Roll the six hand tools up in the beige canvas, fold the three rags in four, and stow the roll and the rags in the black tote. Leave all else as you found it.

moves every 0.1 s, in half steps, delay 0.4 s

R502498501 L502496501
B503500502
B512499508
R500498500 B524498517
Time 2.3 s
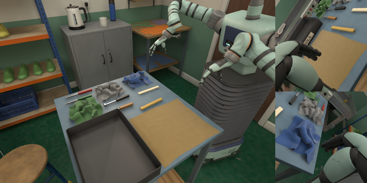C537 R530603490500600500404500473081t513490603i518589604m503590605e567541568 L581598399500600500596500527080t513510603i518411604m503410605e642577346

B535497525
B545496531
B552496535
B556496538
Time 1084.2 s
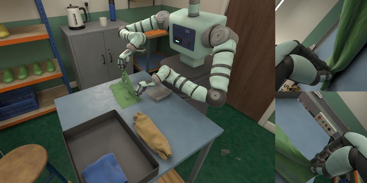C537 R472614461483598488421479443000t513532605i519541605m504540605e470585549 L496636422456587477578550539000t514467605i518457606m505459604e589614390

R525522516493500507500
R527526517494500510500
R529526518494500510500
R529526518494500510500
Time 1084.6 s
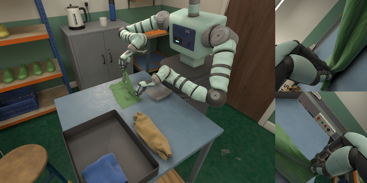C537 R474615462481597486421476443000t513532605i519541605m504540605e470586550 L496636422456587478578550539000t514467605i518457606m505459604e588614390

R527526517495498508500
R524524515496500507500
R522524514496500507500
R522524514496500507500
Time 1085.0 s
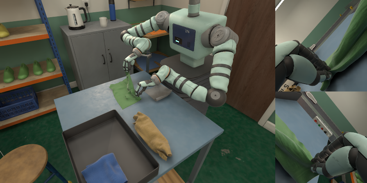C537 R479621466474595481423468444000t513532605i519541605m504540605e473593553 L496636422456587477578550539000t514467605i518457606m505459604e588614390

R522524514495500504500e511516509
R523524512495500504500e509514508
R520522513497500505500
R517516511497500505500
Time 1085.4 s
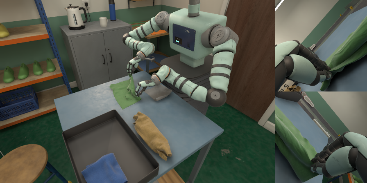C537 R484628469468592477426461446000t513532605i519541605m504540605e478601556 L496636422456587477578550539000t514467605i518457606m505459604e588614390

R514512508498500503500
hold
hold
hold
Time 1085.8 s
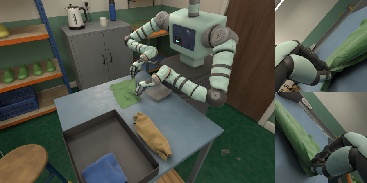C537 R488633472465590475427457447000t513532605i519541605m504540605e479604558 L496636422456587478578550539000t514467605i518457606m505459604e588614390

R502494501t503526488i497484492m500493495 L503494499t502475488i498517492m499505497
R502492501t501511495i499498498m500503499 L503492499t500490495i499504498m499496500
R502490501t500494499i500513500m500512499 L502490501t499507499i500489500m499486501
R502490501t500487500i500517500m500515500 L500490500t499514500i500483500m500483501
R502490501t500484500i499517499m501517500 L500490500t499516501i500483499m500485501
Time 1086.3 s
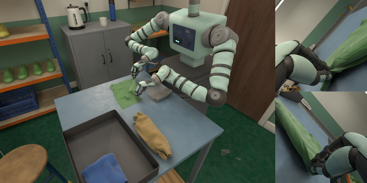C537 R489634472465590474427456447000t513532605i519541605m504540605e481605558 L496636422456587478578549539000t514467605i518457606m505459604e588614390

R502490501t500490501i499509500m500511501 L502490501t500510500i500491499m500493500
Rt500497500m500505501 Lt500503500i500498500m500498500
hold
Ri500499500
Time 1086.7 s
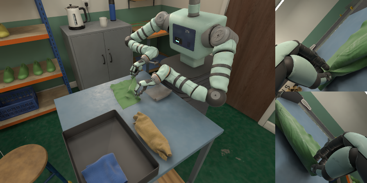C537 R489633472465590474427456447010t513528604i518551605m503550604e481605558 L496635422456587478578549539012t513472604i518448606m503447605e588614390

hold
hold
R500488500 L502488501
R500478500501500498500 L503480499502500497500e492490495
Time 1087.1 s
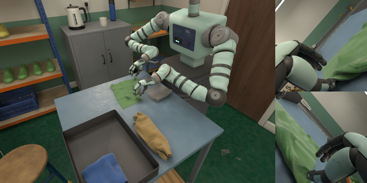C537 R489632472465590474427456447029t513519604i518560605m503560605e481605558 L496634422456587477578550539028t513481604i518440605m503440605e588614390

R497472501502500497500 L501474498504500493500e488488493
R494470499502500497500 L499472497504500493500e487490494
R490472494503500495500e485480490 L498474496504500493500e486490496
R483476489504500493500 L495476492504500490500
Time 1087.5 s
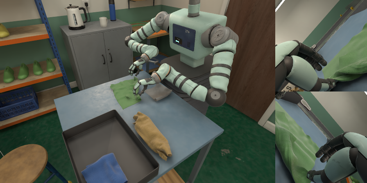C537 R489631472465590475427457447028t513519604i518560605m503560605e480605558 L496633422456587478578549539028t513481604i518440606m503440605e588614390

R471480482508500491500 L489482488506500487500
R459486475510500487500 L482488484508500484500
R451488472511500486500 L479488480509500482500
R450488471511500483500e478456482 L479490480509500482500
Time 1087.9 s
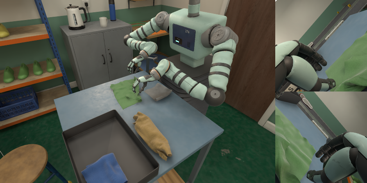C537 R487625471468592477426461446028t513519604i518560605m503560605e478603557 L495628421461590481580543541028t513481604i518440606m503440605e586612388

R451494469511500483500e479460480 L478492479508500484500
R452500470511500486500 L475496480510500485500
R454506471510500487500 L473502479510498485500
R456514472507500488500 L473508479508498484500
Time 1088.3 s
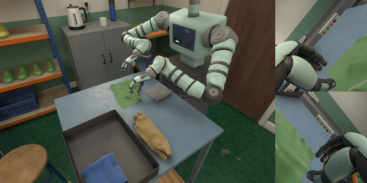C537 R478623466478596484422473443028t513519604i518560605m503560605e474596554 L491626417473595486585530543028t513481604i518440606m503440605e581608387

R458520474507500488500 L473514479507498485500
R459522475507500488500 L471516479508498486500
R463520477505500492500 L474514481507500488500
R469518481506500494500 L479512485505500489500
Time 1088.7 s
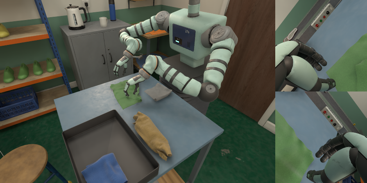C537 R467624459489599492420487442028t513519604i518560605m503560605e471589549 L486626412486599493588516545028t513481604i518440606m503440605e575604387

R478512486503500495500 L486508489503500492500
R486506492502500497500 L491504492502500497500
R495500497
R500498500
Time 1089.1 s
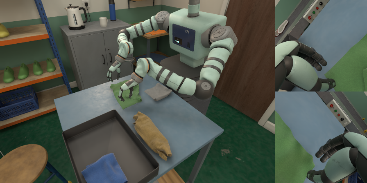C537 R458630454498600498419497441028t513519604i518560605m503560605e471589544 L480630408497600498589504546028t513481604i518440606m503440605e570601388

L502496501500500500500
R502498501500500500500
L502498501
R503504499 L503504502
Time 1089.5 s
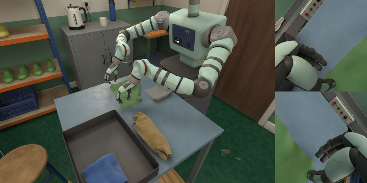C537 R455632452500600500419500441028t513519604i518560605m503560605e471589541 L478632406499600500588500547028t513481604i518440606m503440605e567600389

R503510499 L506512501
R504514500 L504514500
R506516499 L504514500e502500501
R504516498 L504516500
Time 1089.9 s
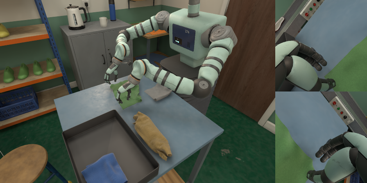C537 R455632452500600500419500441028t513519604i518560605m503560605e471589541 L478632406500600500588500547028t513481604i518440606m503440605e567600389

R503516499 L504516500
R503516499 L504516500
R503512499 L504512500
L503506502
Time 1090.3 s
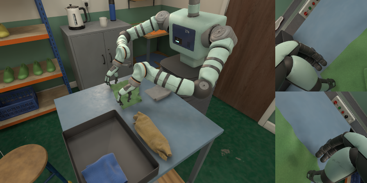C537 R456637451500600500419500441028t513519604i518560605m503560605e472591540 L478637406500600500588500547028t513481604i518440606m503440605e569601389

hold
R502502501m501500500
Lt500501500
Rt500502500i500498500m500497500 Lt500497500i500504500m500503500
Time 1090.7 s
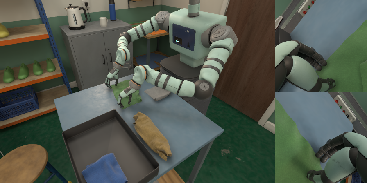C537 R456639451500600500419500441028t512519604i518559605m503559605e473593540 L479639406500600500588500547028t513481604i518440606m503440605e569603390

Rt500504500i500496500m500495500 Lt500495500i500506500m500505500
Li500506500m500505500
Rt500504500i500496500m500495500 Lt500495500i500507500m500505500
Rt500504500i500496500m500495500 Lt500496500i500507500m500505500
Rt501504500i500496500m500495500 Lt500496500i500507499m500505500
Rt501505500i500496500m500495500 Lt500496500i500507499m500505500
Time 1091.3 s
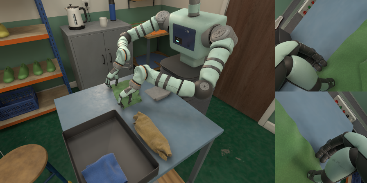C537 R456639451500600500419500441023t512521604i518557605m504556605e473593540 L479639406499600500588500547021t512478604i518444606m503444605e569603390

Rt500505500i500495500m500495500 Lt500495500i500507500m500505500
Rt500506500i500495500m500494500 Lt500495500m500505500
Rt500506500i500495500m500494500 Lt500495500i500507499m500506500
Rt500507500i500495500m500494500 Lt500495500i500507498m500506500
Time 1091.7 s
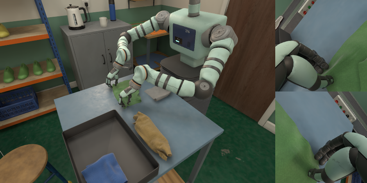C537 R456639451500600500419500441017t512523605i518553605m504552605e473593540 L479639406499600500588501547011t513474605i518451606m503449605e569603390

Rt500506500i500494500m500494500 Lt500497500m500506500
Rt500507499i500494499m500494499 Lt500499499m500506499
Rt499508499i500493498m500495499 Lt501487495i498510496m501504497
Rt500508498i500495499m500498499 Lt502476491i497516493m501506496
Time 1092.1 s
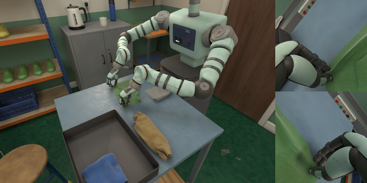C537 R456639451500600500419500441007t513527605i517548605m503546606e473593540 L479639406499600500588500547002t513470605i518456606m503454606e569603390

Rt501518493i499489496m501495497 Lt503469486i497520490m501508495
Rt503528487i498483492m501491495
Rt503529485i498483491m501490494
hold
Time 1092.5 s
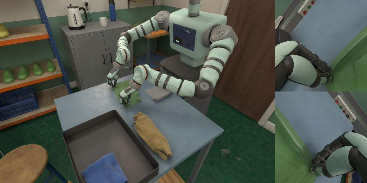C537 R456639451500600500419500441000t513531606i518543606m503540606e473593540 L479639407500600500589500547000t513470605i518458605m503460605e569603390

Rt505525487
Rt505522488i498485492
Rm501492496
hold
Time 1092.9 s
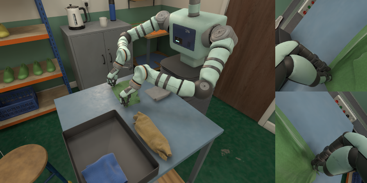C537 R456639451500600500419500441000t511539603i517538604m503538605e473593540 L479639406500600500588500547000t512469605i518458606m504459605e569603390

hold
Rt505522488
hold
hold
hold
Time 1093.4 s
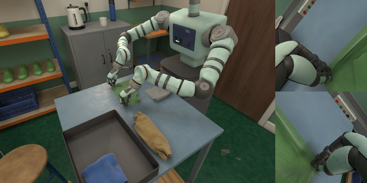C537 R456639451500600500419500441000t511540603i518538604m504538604e473593540 L479639406500600500588500547000t512469605i518458606m504459605e569603390

Rm500492495
hold
hold
R502500501
L502500501
R500498500
L500498500
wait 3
R503490502 L504492500
R503482502499500502500 L506482501
R503474502 L505474503499500502500
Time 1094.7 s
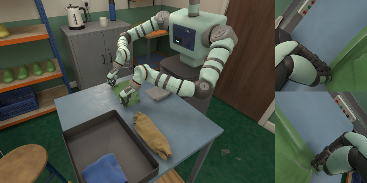C537 R456639451500600500419500441000t511540603i518538604m504538604e472593540 L479639406500600500588500547000t512469605i518458606m504459605e569602390

R505470503499500502500 L507470504498500503500
R505468503498500503500 L508468505
R505470503 L507470504499500502500
R503476502499500502500e494484499 L505474503499500502500
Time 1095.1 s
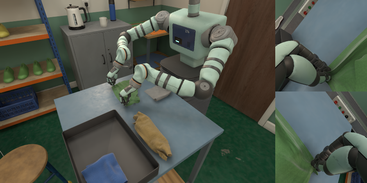C537 R456637451499600500419499441000t512540603i518538604m504538604e472592540 L479637406499600500588500547000t511468605i518458605m504459605e569602389

R503480502 L505480503499500502500
Rt502502500i499500500m500502500 L503488502
hold
Rt502504499i499498499
